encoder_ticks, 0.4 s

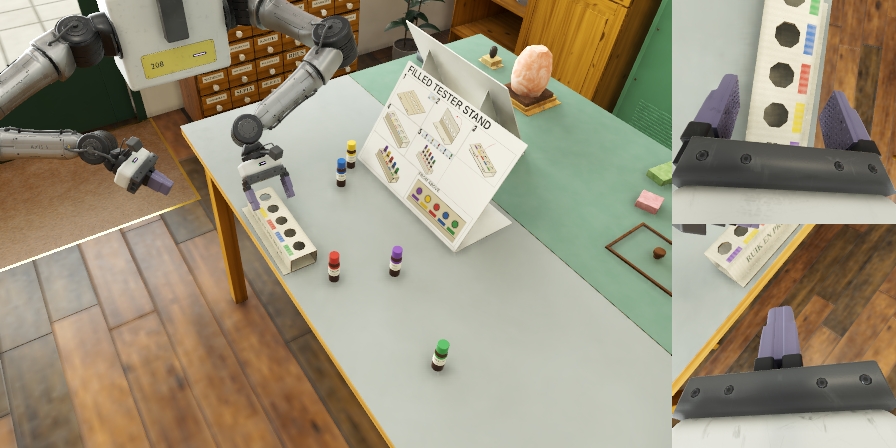R joints 67 67 -80 129 45 -31 -144, 492 -190 123, 63 61 -48, 70 -72 0, 0. L joints 95 18 -111 98 -137 69 98, 616 25 84, 71 0 -70, 0 -100 0, 80. Torso joints 297. Base. Camera 1516 -334 986, -60 36 -72, 50 86 1
2809,2810,1140,3516,2563,1701,406,0,3131,2249,782,3167,493,2828,3162,80,297,0,0,2048

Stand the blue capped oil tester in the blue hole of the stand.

2806,2810,1147,3518,2569,1697,402,0,3196,2263,819,3187,573,2855,3115,80,294,0,0,2048
